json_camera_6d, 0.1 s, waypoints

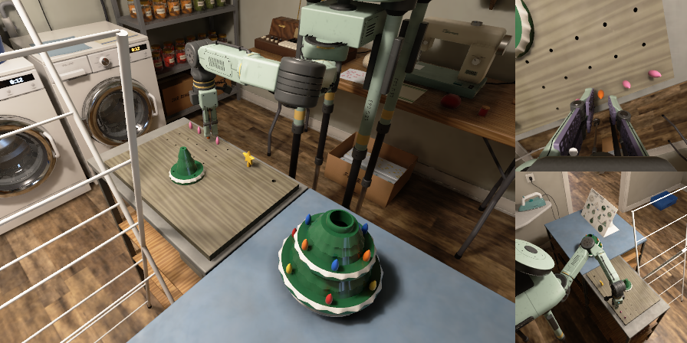R -161 -145 1014, 0 77 63, -41 -58 70, 24. Base. Camera 591, 1 -77 -63
{"arm": {"position": [-0.161, -0.145, 1.014], "rotation": [-0.911, 0.258, -0.322, -0.412, -0.579, 0.703], "gripper": 0.024}, "base": [0.000, 0.000, 0.000]}

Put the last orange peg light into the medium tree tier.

{"arm": {"position": [-0.161, -0.137, 1.020], "rotation": [-0.911, 0.256, -0.323, -0.412, -0.583, 0.700], "gripper": 0.024}, "base": [0.000, 0.000, 0.000]}
